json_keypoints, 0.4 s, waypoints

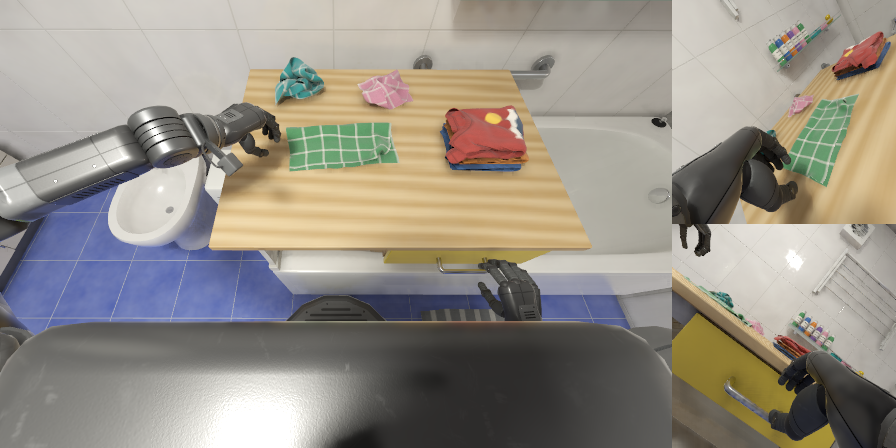R 210 -344 780, 70 5 -72, 71 6 70, 36, tips 15 21 124, 21 72 125, 4 72 125, -12 73 122, -27 75 109. L 478 152 923, 28 -20 -94, -77 53 -34, 24, tips 15 -27 125, 21 -66 126, 4 -66 125, -12 -67 121, -28 -69 109. Base. Head 0 62. Camera 75 1 1352, 43 0 -90, 0 -100 0
{"right": {"points": [126.3, -350.0, 866.0, 190.0, -345.9, 760.6, 229.7, -342.7, 799.4], "thumb": [14.9, 21.2, 124.3], "index": [21.3, 71.7, 125.0], "middle": [3.7, 72.0, 125.4], "ring": [-12.4, 72.9, 122.0], "little": [-27.5, 74.9, 109.0]}, "left": {"points": [444.6, 175.0, 1035.5, 461.2, 163.3, 915.2, 495.3, 139.9, 930.3], "thumb": [14.9, -27.1, 124.5], "index": [21.0, -66.4, 125.6], "middle": [4.1, -66.0, 125.3], "ring": [-12.3, -66.5, 121.1], "little": [-28.0, -69.3, 109.4]}, "base": [0.0, 0.0, 0.000], "head": [-0.001, 1.083]}

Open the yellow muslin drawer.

{"right": {"points": [126.7, -341.6, 859.8, 193.3, -337.3, 757.2, 227.7, -335.3, 790.9], "thumb": [14.9, 25.8, 123.8], "index": [21.3, 70.8, 125.0], "middle": [3.7, 70.5, 124.9], "ring": [-12.4, 70.9, 122.0], "little": [-27.5, 72.9, 109.0]}, "left": {"points": [444.5, 175.0, 1035.6, 461.1, 163.4, 915.2, 495.4, 139.9, 930.4], "thumb": [14.7, -26.8, 125.0], "index": [21.1, -66.7, 125.7], "middle": [4.1, -65.9, 125.3], "little": [-27.9, -69.4, 109.4]}}
